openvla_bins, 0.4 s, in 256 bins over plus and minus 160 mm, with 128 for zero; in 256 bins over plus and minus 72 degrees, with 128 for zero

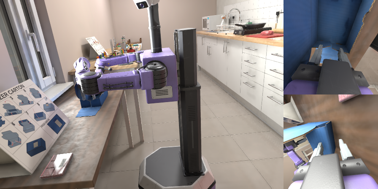R -322 -65 1471, 5 88 -47, 11 46 88, 54. L -332 19 1223, 11 94 33, 99 -9 -7, 53. Base. Camera 453, -12 -94 -33

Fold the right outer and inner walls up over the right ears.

127 137 101 144 126 127 148 128 128 128 128 128 128 145 128 128 128
